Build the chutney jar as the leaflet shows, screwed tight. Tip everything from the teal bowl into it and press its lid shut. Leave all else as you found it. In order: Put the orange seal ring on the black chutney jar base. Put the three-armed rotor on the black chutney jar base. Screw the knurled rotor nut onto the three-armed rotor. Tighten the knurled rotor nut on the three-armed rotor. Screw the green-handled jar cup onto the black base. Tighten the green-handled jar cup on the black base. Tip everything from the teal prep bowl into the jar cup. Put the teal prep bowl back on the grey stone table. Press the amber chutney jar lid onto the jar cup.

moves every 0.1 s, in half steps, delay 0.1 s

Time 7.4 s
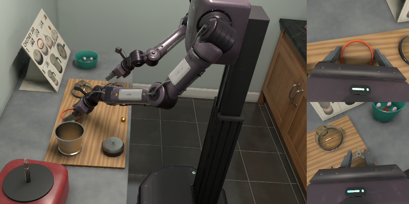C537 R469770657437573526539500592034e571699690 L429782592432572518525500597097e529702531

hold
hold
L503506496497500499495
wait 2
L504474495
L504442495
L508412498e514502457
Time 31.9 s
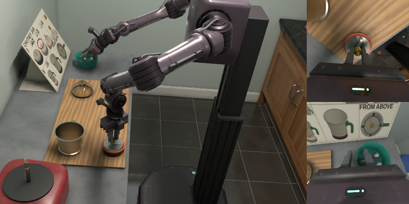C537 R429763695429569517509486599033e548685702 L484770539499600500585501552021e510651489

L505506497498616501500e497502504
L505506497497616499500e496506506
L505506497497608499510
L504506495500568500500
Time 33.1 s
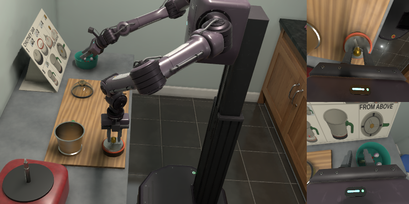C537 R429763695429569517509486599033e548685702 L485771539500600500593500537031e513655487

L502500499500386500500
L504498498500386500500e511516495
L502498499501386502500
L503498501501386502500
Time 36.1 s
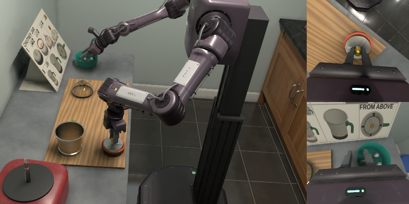C537 R429763695429569517509486599033e548685702 L485770539499600500551500414021e531679484

L502504499500596500500
L502504499500612500500
L502504499500614500500e480480501
L503504501500614500500
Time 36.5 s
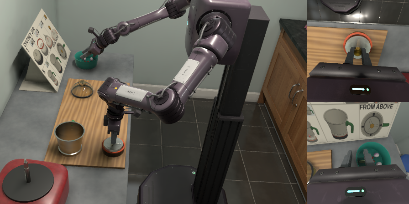C537 R429763695429569517509486599033e548685701 L485770539499600500475500403021e528676483

L503504501500614500500
L503504501500614500500
L503504501500614500500
L504504503500614500500e479482504
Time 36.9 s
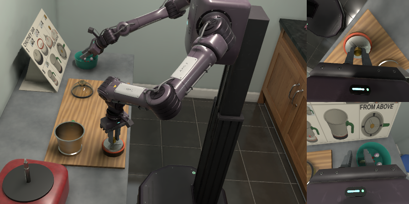C537 R429763694429569517509486599033e548685701 L485770539500600501411500455021e525672483

L504504503498614501500
L504504503498614501500
L504504503500616500500
L505504502500616500500
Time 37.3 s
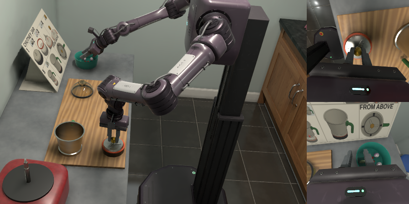C537 R429763695429569517509486599033e548686702 L484771539500600500408500539021e522668483

L505504502500614500500e481480507
L505504502500614500500
L505504502500614500500
L507504501500616500500
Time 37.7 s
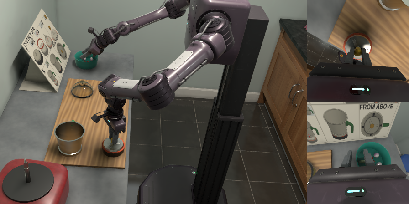C537 R429763695429569517509486599033e548685702 L484771539500600500469500595021e518663484

L507504501500616500500
L507504501500614500500e479476511
L507504501500614500500
L506504499499614498500
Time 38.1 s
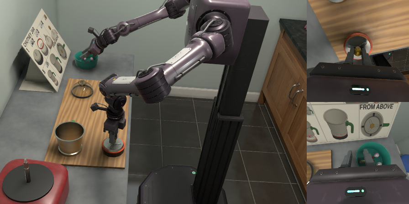C537 R429763695429569517509486599033e548685702 L484771539499600500552500585021e515658485

L506504499497616499500
L506504499498616501500
L505504497500614500500
L505504497500614500500
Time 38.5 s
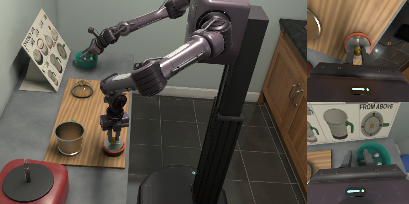C537 R429763695429569517509486599033e548685702 L484771539499600500599501516021e512654487

L505504497498606501510e479476520
L504504498498566501500
L504504498500524500500
hold
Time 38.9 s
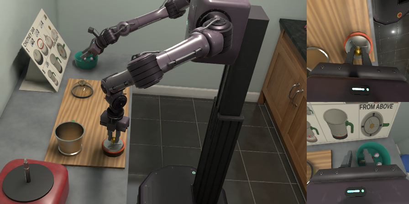C537 R429763695429569517509486599033e548685702 L485771539499600500594501466029e509650490

hold
hold
L504498498500492500500
L504498498500452500500
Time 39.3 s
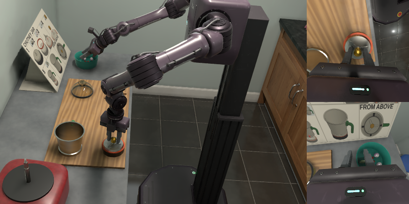C537 R429763695429569517509486599033e548685702 L485771539499600500595501468031e509650490

L502498499500410500500
L501500497500390500500
L501500497500386500500
L502498499500386500500
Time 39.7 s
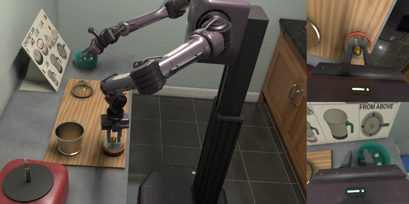C537 R429763695429569517509486599033e548685702 L485771539500600500591500543031e513656487

L502498499501386502500
L504500498501386502500e512522496
L502500499500386500500
L502498499500386500500
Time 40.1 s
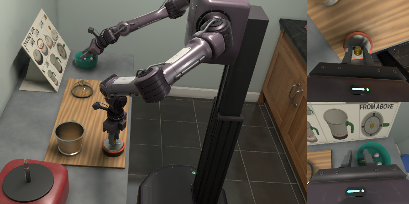C537 R429763695429569517509486599033e548685702 L485771539500600500526500597031e516661485

L502498499500386500500
L502498499500386500500
L502498499500386500500e511518499
L502500499501386502500
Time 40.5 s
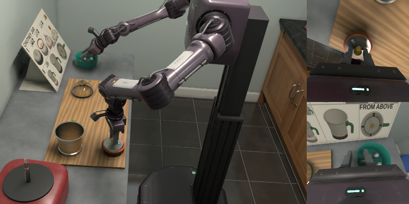C537 R429763695429569517509486599033e548685702 L485771539500600500443500582031e520665484

L502500499501386502500
L502500499500388500500
L502498499500388500500e508516503
L503498501500386500500
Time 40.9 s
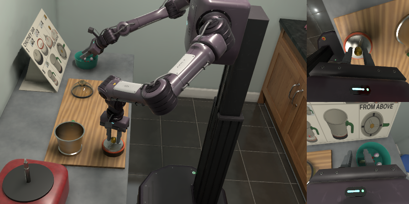C537 R429763695429569517509486599033e548685702 L485771539500600500401500510031e523669483

L503498501502386499500
L502500499502386499500
L503498496500386500500e510516502
L504498498500386500500
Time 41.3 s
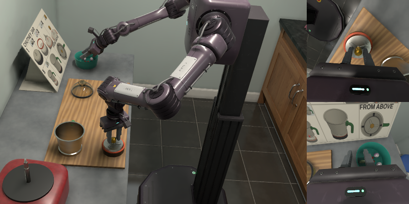C537 R429763695429569517509486599033e548685702 L485771539500600500428500430031e526673483

L500498500500386500500
L503500501500386500500
L502500499500386500500e509514504
L502498499500386500500
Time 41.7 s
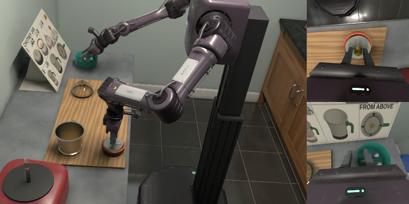C537 R429763695429569517509486599033e548685702 L485771539500600500507500400031e529677484

L502498499501394502469
L504500500501434502500
L502498499500476500500
L500498500
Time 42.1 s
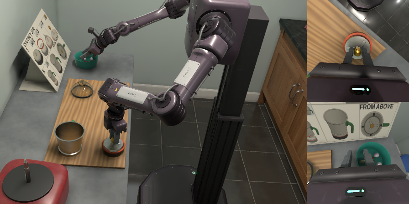C537 R429763695429569517509486599033e548685702 L485771539499600500555500417021e531680484

hold
hold
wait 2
L502502499500548500500
L502504499500596500500
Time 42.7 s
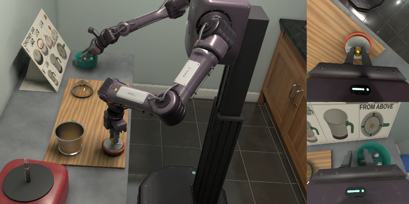C537 R429763695429569517509486599033e548685701 L485771539499600500543500410021e531679484

L500504500500612500500
L500504500500614500500e479480499
L500504500500616500500
L501504502500616500500
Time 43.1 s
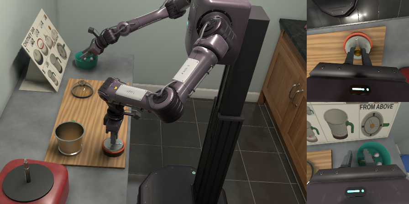C537 R429763694429569517509486599033e548686701 L485771539500600500460500408021e527675483

L501504502500616500500
L501504502500616500500
L502504504500616500500e479480504
L502504504500616500500
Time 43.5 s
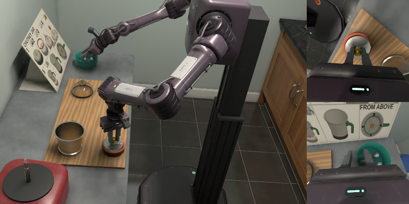C537 R429763694429569517509486599033e548685701 L485771538500600500404500471021e524671483

L502504504500616500500
L505504504500616500500
L505504504501616502500
L505504504500616500500e481482507
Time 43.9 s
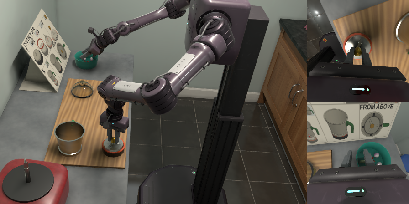C537 R429763695429569517509486599033e548685702 L484771539500600500416500555021e521667484

L506504504500616500500
L507504501500616500500
L507504501500616500500e483480506
L507504501500616500500
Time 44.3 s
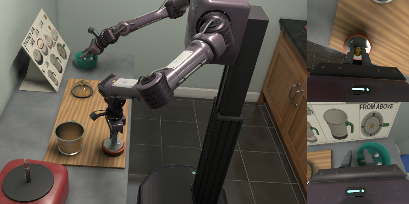C537 R429763695429569517509486599033e548685702 L484771539500600500487500599021e518662485

L507504501500616500500
L508504498500616500500
L508504498500616500500e480476513
L508504498500616500500
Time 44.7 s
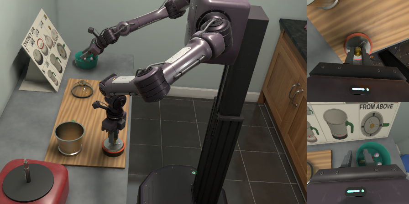C537 R429763695429569517509486599033e548685702 L484771539499600500568500574021e514657486

L507504496498616501500
L507504496498616501500
L504504495498616501500
L504504495498608501510
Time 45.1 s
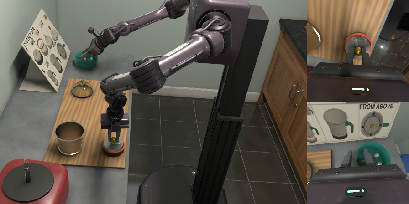C537 R429763695429569517509486599033e548685702 L485771539499600500600501496021e511652488

L504504495498568501500
hold
hold
hold
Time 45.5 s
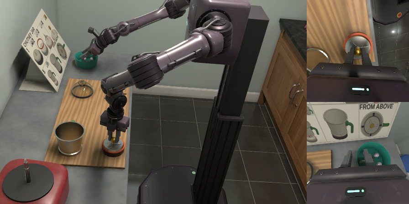C537 R429763695429569517509486599033e548685702 L485771539499600500594501466028e509651489

hold
L502500499500494500500
L502498499500454500500e502506499
L502498499500410500500
